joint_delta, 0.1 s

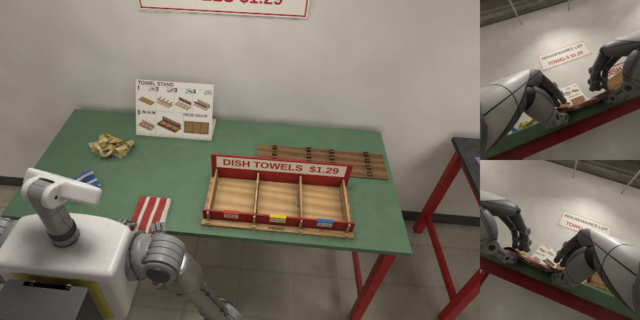R joints -3 28 -52 92 -120 -47 147, 457 -46 13, 84 36 -40, 42 0 91, 21, tips 15 30 134, 25 67 136, 6 67 136, -11 67 131. L joints 10 35 -73 91 -101 -64 140, 457 52 13, 84 -35 -40, -43 0 -90, 20, tips 15 -29 134, 25 -65 136, 6 -66 135, -11 -67 131. Torso joints 765. Base. Camera -454 -491 1363, 71 7 -70, 11 -99 1

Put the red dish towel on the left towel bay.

R499501499502500499500491t501504501i500494500m500494500r500495500 L499500500501499499498490t501495500i500507499m500505500r500505500 B500500500
